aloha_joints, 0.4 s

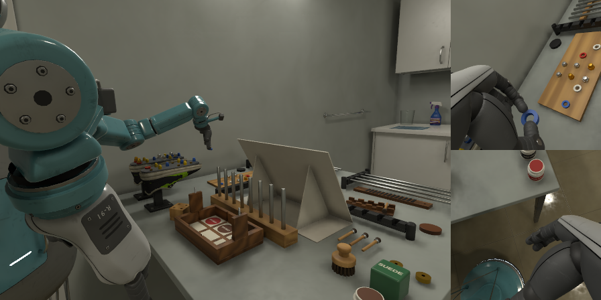R joints 90 22 -71 93 -82 93 -107, 412 -6 235, -72 23 -65, 69 19 -70, 96, tips 15 -12 123, 21 106 124, 4 106 125. L joints -46 62 81 83 34 -96 72, 154 811 212, 8 5 -100, 44 -90 -1, 8, tips 18 -30 107, 18 -62 108, 6 -45 63. Torso joints 288. Base. Camera 661 -188 416, -39 90 -18, 92 39 -4
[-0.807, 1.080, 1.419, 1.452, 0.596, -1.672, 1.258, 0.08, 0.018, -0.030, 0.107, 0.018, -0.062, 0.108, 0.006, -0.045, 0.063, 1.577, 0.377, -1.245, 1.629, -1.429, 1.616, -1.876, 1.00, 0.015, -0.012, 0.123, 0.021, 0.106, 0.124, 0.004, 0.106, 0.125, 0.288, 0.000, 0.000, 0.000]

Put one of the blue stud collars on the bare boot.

[-0.753, 0.753, 1.503, 1.912, 0.535, -1.730, 1.489, 0.00, 0.018, -0.039, 0.102, 0.020, -0.051, 0.103, 0.006, -0.045, 0.063, 1.577, 0.378, -1.246, 1.629, -1.430, 1.615, -1.876, 1.00, 0.015, -0.012, 0.123, 0.021, 0.106, 0.124, 0.004, 0.106, 0.125, 0.289, 0.000, 0.000, 0.000]
